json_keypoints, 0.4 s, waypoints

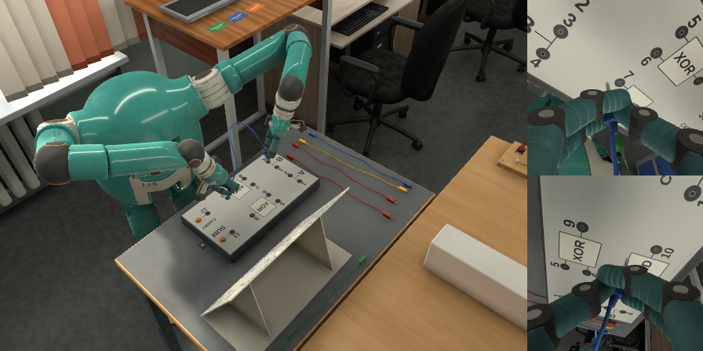R 354 142 152, -14 40 -91, -79 -60 -14, 0, tips 0 -8 145, 12 -5 142, -12 11 146. L 285 316 155, -6 -31 -95, 87 -48 11, 0, tips 0 7 144, 12 3 142, -12 -12 147. Base. Camera 1216 -145 1109, -64 30 -71, 47 88 -5
{"right": {"points": [371.4, 93.9, 260.3, 362.3, 147.9, 153.1, 346.5, 136.0, 150.3], "thumb": [0.0, -8.3, 144.5], "index": [11.5, -4.8, 141.7], "middle": [-11.5, 11.3, 146.4]}, "left": {"points": [291.7, 353.6, 268.8, 293.8, 311.3, 156.1, 276.3, 320.8, 154.0], "thumb": [0.0, 7.1, 143.5], "index": [11.5, 3.1, 141.5], "middle": [-11.5, -12.2, 147.4]}, "base": [0.0, 0.0, 0.000]}

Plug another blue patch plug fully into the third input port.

{"right": {"points": [380.7, 170.7, 232.4, 364.2, 237.6, 133.6, 349.2, 225.1, 129.7], "thumb": [0.0, 14.7, 131.5], "index": [11.5, -15.7, 134.6], "middle": [-11.5, -17.7, 129.4]}, "left": {"points": [244.0, 449.0, 236.1, 251.3, 380.9, 137.0, 232.9, 387.7, 133.1], "thumb": [0.0, -11.6, 133.5], "index": [11.5, 10.7, 137.0], "middle": [-11.5, 15.4, 132.4]}, "base": [0.1, -0.2, 0.000]}
